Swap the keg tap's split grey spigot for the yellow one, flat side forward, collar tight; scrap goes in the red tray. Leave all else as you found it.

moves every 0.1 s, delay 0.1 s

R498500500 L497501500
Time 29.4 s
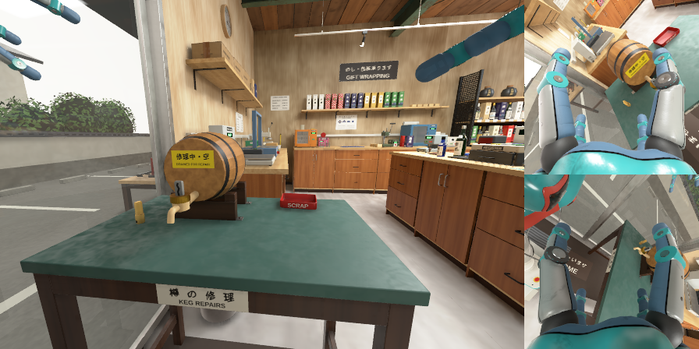C510 R530490276416549523526499597126t500427623i572500623m500572623r428500623e604526249 L417461334531528591595495469126t500573623i573500623m500427623r427500623e361510277 E518511

R498498500e508501490 L498499500
R498494500e515493487 L498495500e497481502
R498490499e519485485 L498490499e496476501
R498485499e519480484 L498485499e496471501
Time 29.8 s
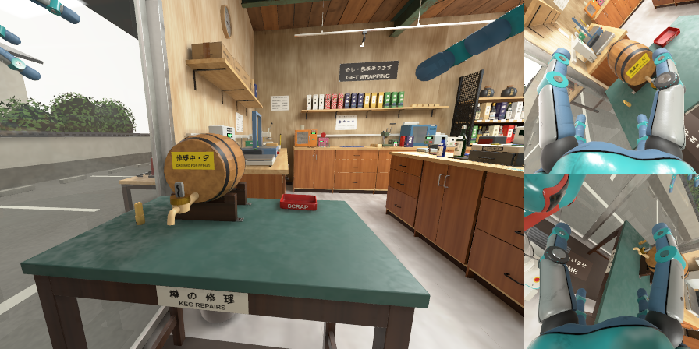C510 R530490276416549523526500597126t500427623i572500623m500572623r428500623e607525248 L417461334531528591595496469126t500573623i573500623m500427623r427500623e361510276 E518511

R498480500e518475485 L498480499e496465501
R498475501e517471487 L498476500e496461502
R498474500e516472487 L498475500e496460503
R498477500e513476486 L498478500e497464503
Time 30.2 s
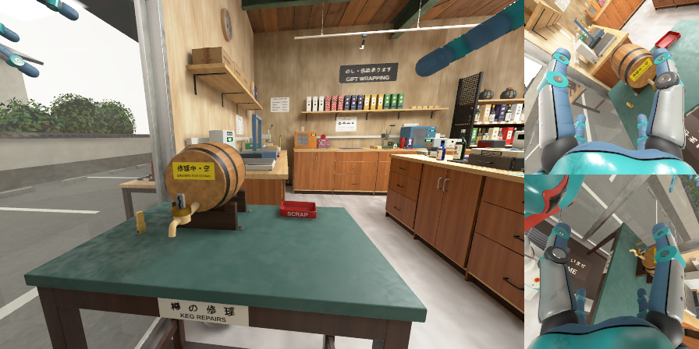C510 R530488276416549523526499597126t500427623i572500623m500572623r428500623e612520247 L417459335531528591595495469126t500573623i573500623m500427623r427500623e360508275 E518511

R498480500e512479485 L498480500e498466502
R498480500e511480485 L498481500e497466502
R498479500e511479486 L498480500e497465502
R498479500e511479486 L498479500e497465503
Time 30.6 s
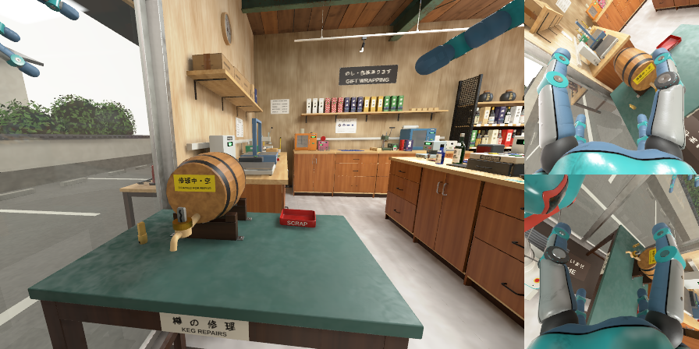C510 R530489276416549523526499597126t500427623i572500623m500572623r428500623e614517245 L417459335531528591595495469126t500573623i573500623m500427623r427500623e359507275 E518511

R498481500e510481486 L498481500e498467503
R498480501e510481486 L498480499e498466503
R498480501e510481486 L498481499e498467502
R498479500e510480486 L498480500e498466502
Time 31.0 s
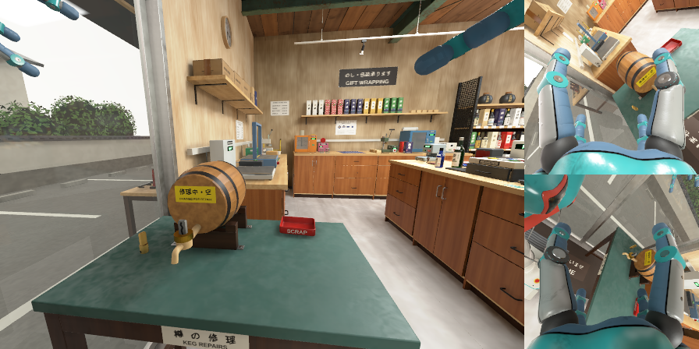C510 R530489276416549523526499597126t500427623i572500623m500572623r428500623e616515244 L417459335531528591595495469126t500573623i573500623m500427623r427500623e359506274 E518511

R498479500e510480485 L498480500e498466503
R498478500e511479485 L498478500e498464503
R498479500e511479485 L498479500e497464503
R498479500e511479486 L497479500e497464503
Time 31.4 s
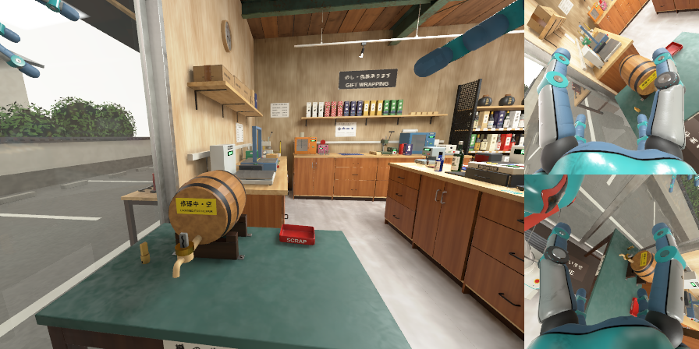C510 R530489276416549523526499597126t500427623i572500623m500572623r428500623e618513243 L417460335531528591595496469126t500573623i573500623m500427623r427500623e358506274 E518511

R497481500e510482486 L497482500e498467503
R497481500e510482485 L498482500e498468503
R498481500e511480484 L498482500e498467503
R498482500e512481483 L498483500e498468502
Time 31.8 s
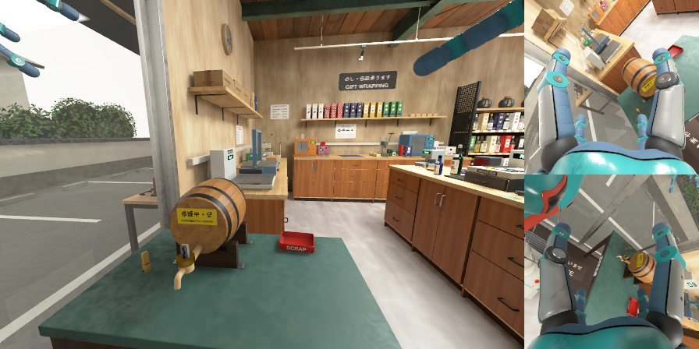C510 R530489276416549523526499597126t500427623i572500623m500572623r428500623e619510242 L417460335531528591595496469126t500573623i573500623m500427623r427500623e358506274 E518511

R498487500e511485481 L498487499e498472501
R497492500e511490481 L498492499e499478502
Re510497483 Le498483503
R498499501
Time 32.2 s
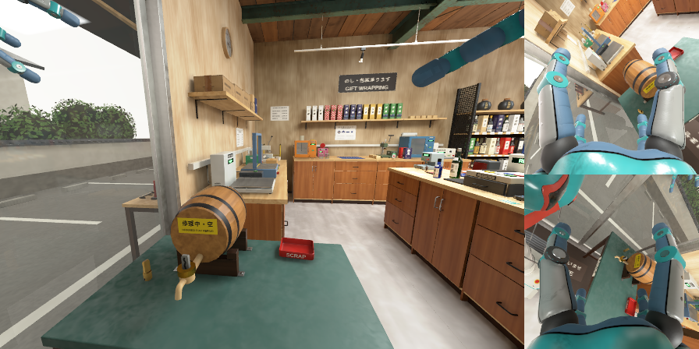C510 R529491276416549523526499597126t500427623i572500623m500572623r428500623e621510240 L417462335531528591595496469126t500573623i573500623m500427623r427500623e358508272 E518511

hold
hold
L497500500
hold
Le494482499
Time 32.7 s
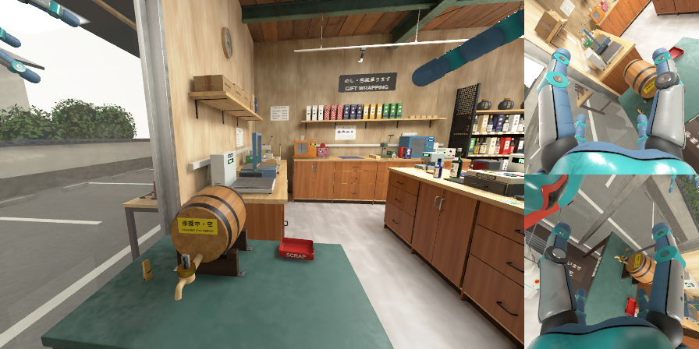C510 R530491276416549523526499597126t500427623i572500623m500572623r428500623e621509240 L417462335531528591595496469126t500573623i573500623m500427623r427500623e358508272 E518511

Le490477493
Rt500501500i499500500m500499500r501500500 Lt500499500i499500500m500501500r501500500e489476491
R500505503502500498500t500509500i491500500m500491500r509500500 L506506503498504498500t500491500i491500500m500509500r509500500
R505514507506500495500t500512500i488500500m500488500r512500500 L518516509495510494500t500488500i488500500m500512500r512500500e500489505
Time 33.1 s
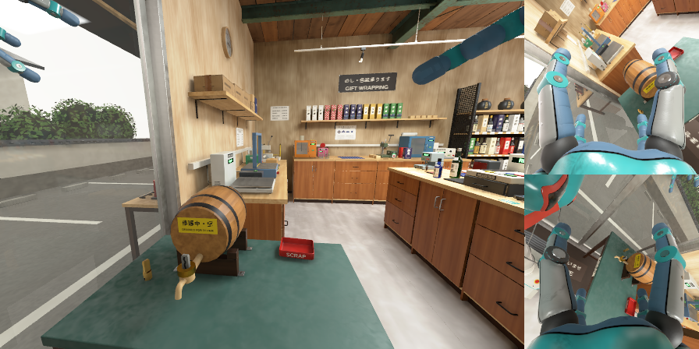C510 R530491277416550524526498597126t500430623i570500624m500570624r430500624e621510240 L418462335533529590594494467126t500570623i570500623m500430623r430500623e355505269 E518511

R510526513511500491500t500511500i489500500m500489500r511500500 L533528516491517489500t500489500i489500500m500511500r511500500
R514536516514499486500t500508499i490500499m500490499r510500499 L547539520487524483500t500492500i489500500m500511500r511500500
R516542516515498483500t500506500i490500500m500490500r510500500 L558542517485529476500t500494500i489500500m500511500r511500500
R517543515514498482500t500505500i489500500m500489500r511500500 L564539512485529471500t500495500i489500500m500511500r511500500
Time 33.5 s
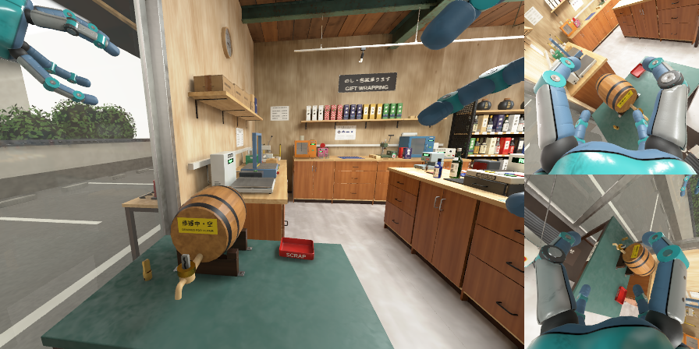C510 R537506283426559533522475594099t500443623i556500623m500556623r444500623e623513234 L439477342567531568574466442100t500558624i556500624m500444624r444500624e360513273 E518511

R518544512513497481500t500506500i488500500m500488500r512500500 L568531506486528466500t500495500i489500500m500511500r511500500e546550531
R520544509511496479500t500507500i489500500m500489500r511500500 L570522501486526461500t500494500i489500500m500511500r511500500e562559528
R521544506510495479500t500508500i489500500m500489500r511500500 L566510499485522458500t500492500i489500500m500511500r511500500e572559519
R521544503509494478500t500508500i488500500m500488500r512500500 L560500498484517455500t500492500i489500500m500511500r511500500e581556509
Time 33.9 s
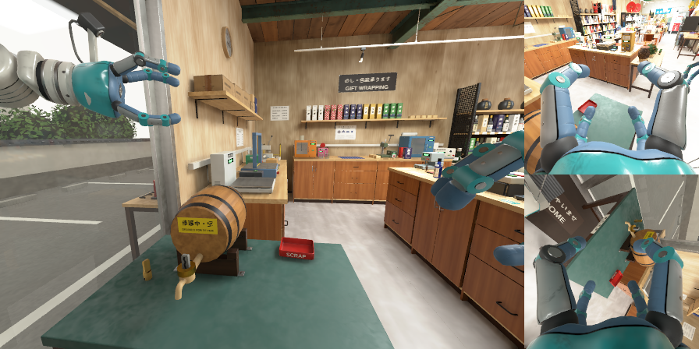C510 R546525287444572540505455589079t500450623i543500623m500543623r457500623e625516227 L469486342594494533518425436081t500551624i543500624m500457624r457500624e383537281 E518511

R522542499508493478500t500508500i488500500m500488500r512500500 L547491499484511455500t500491500i495500500m500505500r505500500e584548498
R523542497507492477500t500508500i488500500m500488500r512500500 L536486502482507455500t500492500i495500500m500505500r505500500
R524542495506491477500t500511500i494500500m500494500r506500500 L523484507480503455500t500493500i499500500m500501500r501500500
R525541492504490476500t500512500i494500500m500494500r506500500 L511485512477499455500t500491498i483500496m500517496r517500496
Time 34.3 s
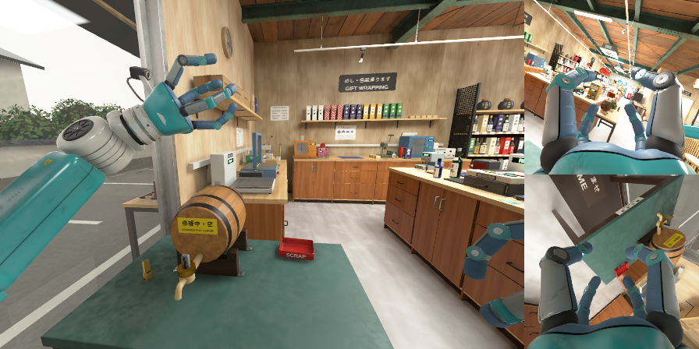C510 R558544286465583543478448583057t500460623i531500624m500531624r469500624e627517221 L486479343576443531456420460065t500541624i537500624m500463624r463500624e419555275 E518511

R525539489503489476500t500512500 L498490516475496457500t500496500i499500500m500501500r501500500
R525538487502488475500t500504499i490500498m500490498r510500498 L489497520472495459500t500492498i490500497m500510497r510500497
R525537484500487475500t500514495i476500490m500476490r524500490 L484512523469493464500t500500501i506500501m500494501r494500501
R524534482499487475500t500505499i494500498m500494498r506500498 L483528523466493469500
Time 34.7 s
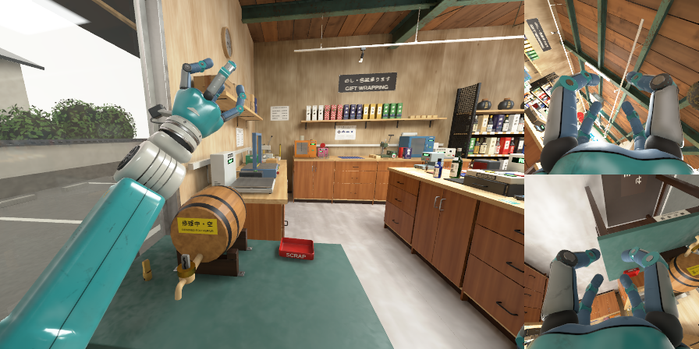C510 R570561280490591541447460575035t500472622i521500621m500521621r479500621e629517215 L482477352532429563416448483049t500533622i529500622m500471622r471500622e445558263 E518511

R521529482498488478500t500512497i489500495m500489495r511500495 L485545521463493476500e490505493
R516522485498490482500t500496503i513500505m500513505r487500505 L491562516459494485500t500501500e484505495
R511514490498493488500 L499574509457497494500e491504491
R505506495499497494500t500494502r488500504 L505578499458500501500i501500500m500499500r499500500e498504488
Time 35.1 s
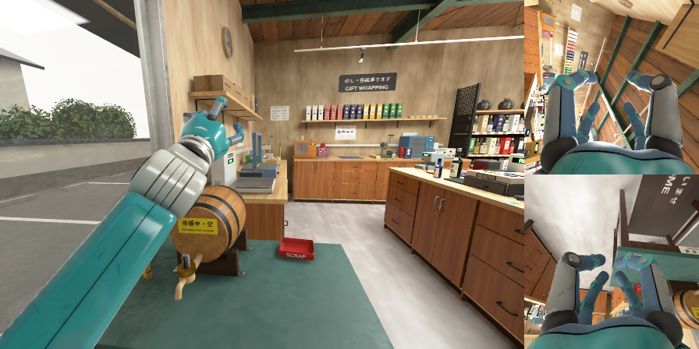C510 R579571274509592538428479566031t500476623i521500622m500521622r479500622e630517212 L479502360512471595406465501057t500536623i535500623m500465623r465500623e438561260 E518511

L507577489460502506500
L507574479462504510500
Ri501500500m500501500 L507570471464508512500
L508567462465511513500
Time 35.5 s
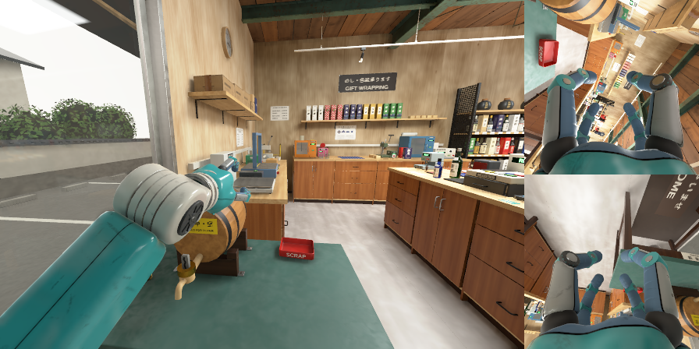C510 R580571273510592538427481566039t500474623i526500623m500526623r473500623e630517212 L484539350520534592414460533058t500536623i535500623m500465623r465500623e434562254 E518511

L507560455466513514500e504501487
L505555447467516515500e505501487
L502548442468520515500e503501489
L498542437469523515500e500502492
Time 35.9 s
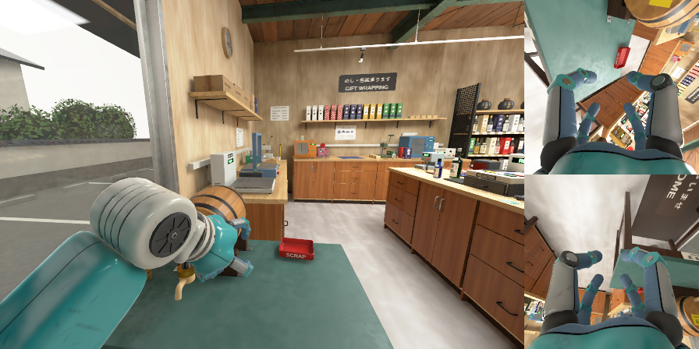C510 R580571274510592538427481566039t500474623i527500623m500527623r473500623e630517212 L486560329526572564433466566058t500536623i535500623m500465623r465500623e432563248 E518511

L496532440473522513500e501501494
L494522450479519510500e502500495
R498500500 L495512468487513506500
L497506486493506503500
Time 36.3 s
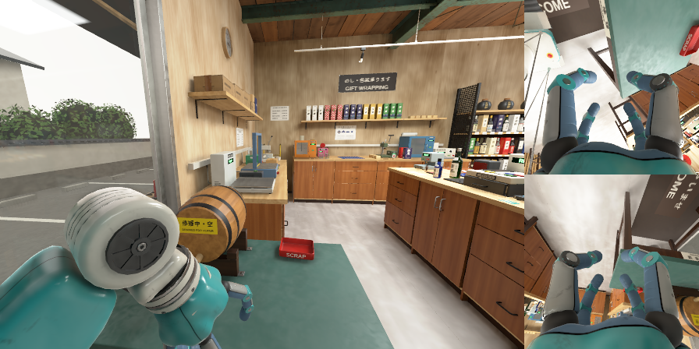C510 R580571274510592538427481566039t500474623i527500623m500527623r473500623e630517212 L485571306526592530460482590058t500536623i535500623m500465623r465500623e429564245 E518511

hold
L498501501
hold
hold
hold
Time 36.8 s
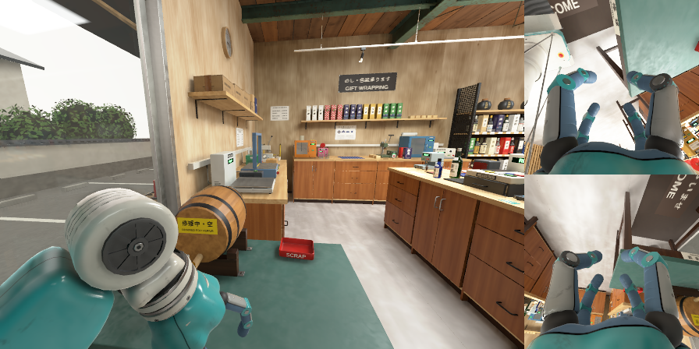C510 R580571273510592538427481566039t500474623i527500623m500527623r473500623e630517212 L485571306526592529461483590058t500536623i535500623m500465623r465500623e429564245 E518511

R496501500 L497501501
hold
hold
hold
